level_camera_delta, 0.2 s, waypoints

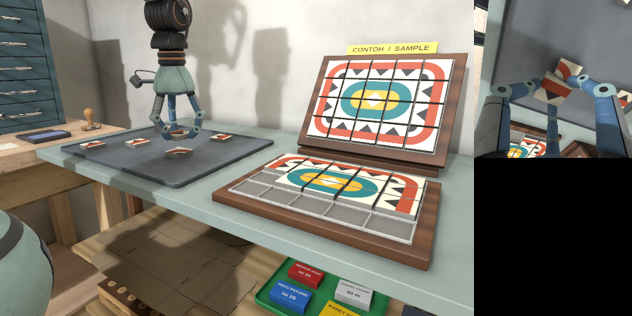R -142 158 675, -1 100 1, 63 -1 78, 49, tips 0 -29 145, 30 16 146, -30 16 146. Base. Camera 229, 0 31 95, 100 1 0

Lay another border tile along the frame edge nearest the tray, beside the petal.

R543500464499499499485t500518493i470488487m530487487 B500500500
